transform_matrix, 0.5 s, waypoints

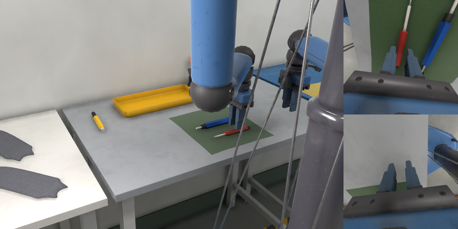R 248 -252 72, 0 0 -100, -100 2 0, 24. L 288 -54 38, 0 0 -100, 100 -2 0, 23. Base. Camera -506 643 574, 78 -44 -44, -49 -87 0
right matrix: -0.025 -1.000 0.001 0.248 -1.000 0.025 0.003 -0.252 -0.003 -0.001 -1.000 0.072; gripper: 0.024
left matrix: 0.023 1.000 -0.001 0.288 1.000 -0.023 -0.002 -0.054 -0.002 -0.001 -1.000 0.038; gripper: 0.023
base: 0.000 0.000 0.000

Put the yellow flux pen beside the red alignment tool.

left matrix: -0.297 0.955 0.001 0.347 0.955 0.297 -0.006 0.027 -0.006 -0.001 -1.000 0.069
